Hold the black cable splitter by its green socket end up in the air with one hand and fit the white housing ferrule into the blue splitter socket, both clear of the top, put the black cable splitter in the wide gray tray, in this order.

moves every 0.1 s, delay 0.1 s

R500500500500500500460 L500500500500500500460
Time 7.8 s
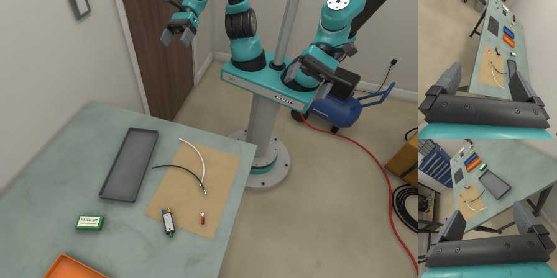C551 R474622457460544420423532556094 L570614384452545425414456528094

R500501497500499500460 L498502498500501499460
R500503491501498500463 L496504495500504498460
R500507481503495500500 L492507489499508497500
R500510471504493499500 L488510483498512495500
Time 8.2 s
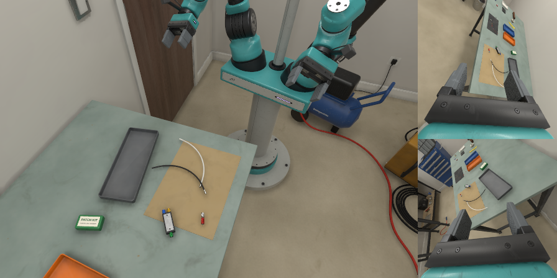C551 R474624452463546419421531553062 L568615382449546427415459533065

R500513463505491499500 L484514479498515494500
R501514459505489500500 L483515478498517494500
R500515457504489500500 L483515478498518494500
R500514458504490499500 L484514479497517494500
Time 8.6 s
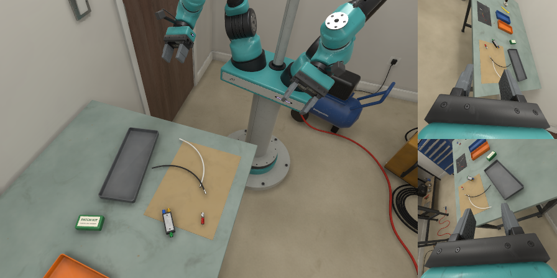C551 R474629437474552418415528545052 L562621374439549438421467552053

R501514458504490500500 L484514479497517495500
R500514458503489500500 L483513479497517496500
R500514457503489500500 L484513479496517497500
R500513459503490500500 L484513480495517497500
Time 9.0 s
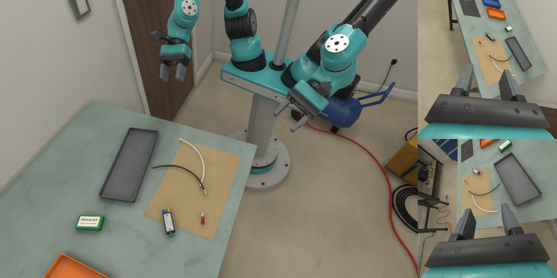C551 R474636419487556418409526532052 L554627365428551453435476572053

R501513458502490501500 L485513479495518498500
R500513457502490501500 L484514480495518498500
R500513457502490501500 L485513480495517498500
R500514458501490501500 L485513481494517498500
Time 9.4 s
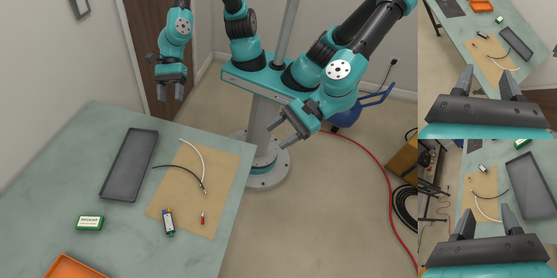C551 R474642400499560420405524519052 L548633356420551469456484588053

R500513458501491502500 L486512481494517499500
R499513457501491502500 L485513480494517499500
R500513458500491502500 L486513481493517500500
R499514458500491502500 L485513482493517500500
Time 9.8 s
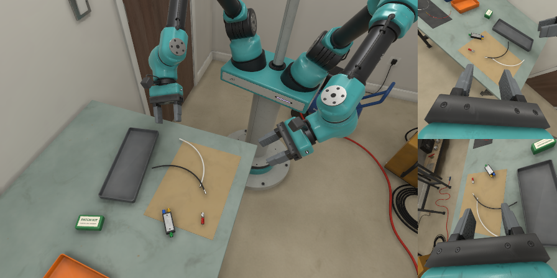C551 R473648382509561422403522505052 L541638347415551486480494598053

R500514458499491503500 L487512481493517500500
R500514457499491503500 L486513480492517500500
R500514457499492503500 L487512481492516501500
R499514458499492504500 L487512482492516501500
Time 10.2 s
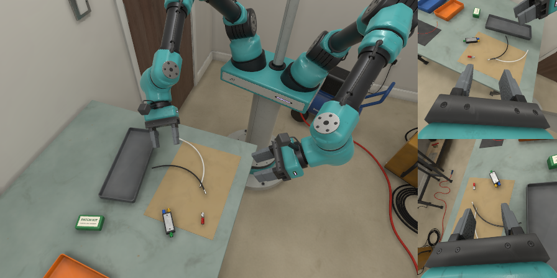C551 R473654364517562423402518492052 L535644339414551502506505600053

R499516458498492504500 L487513481491516501500
R499516460497493504500 L486512482491515501500
R499519460497494504500 L487512482491515501500
R499521461497494505500 L487512482490515501500
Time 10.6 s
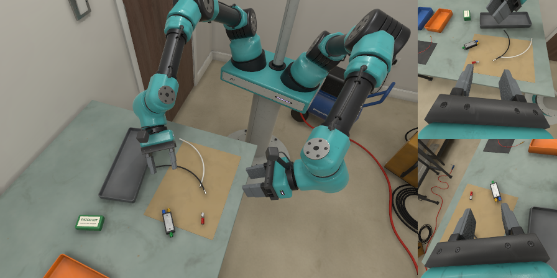C551 R472661346523561424403512480052 L529649331415551516529518594053

R500524463496495505500 L488513482489515502500
R500527466495496505500 L488512482489514502500
R499529472496497504500 L488512483490513501500
R499527481497499503500 L490510485490511501500
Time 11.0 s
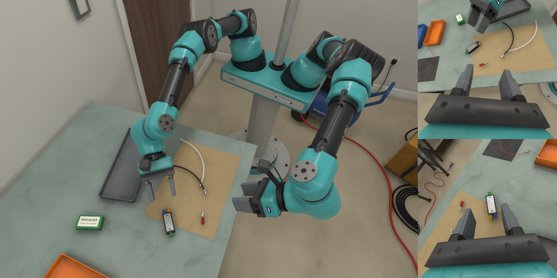C551 R472673330524559423404503473052 L524654323419553527548533581053

R500522489497500502500 L492508488492508502500
R500515495498500501500 L495505493495505501500
R499507499 L497503497497503500500
R500503500
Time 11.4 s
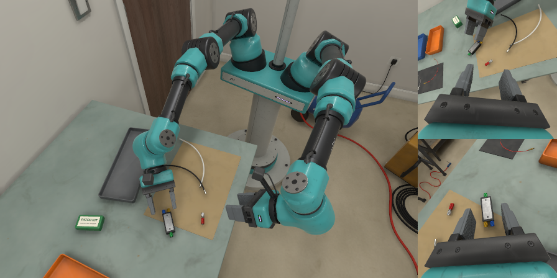C551 R472681326523557421404500472052 L521657319422555530557542571053

hold
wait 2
R501504500
R503508500
R503511499
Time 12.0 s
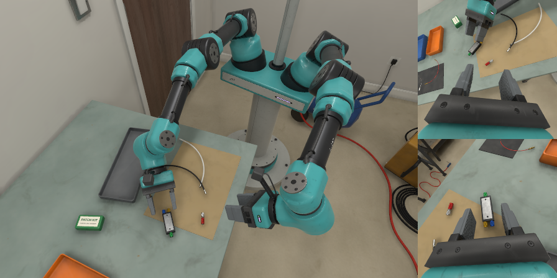C551 R472682326523557421404500472052 L521657319422555530557542571053

R503511499500499500500
R502511498
R501509498
R501507498
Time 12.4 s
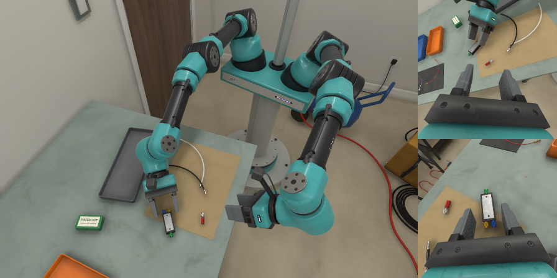C551 R473686325524557422404500471052 L521657319422555530557542571053

R500504499
hold
hold
R500500499500500500460
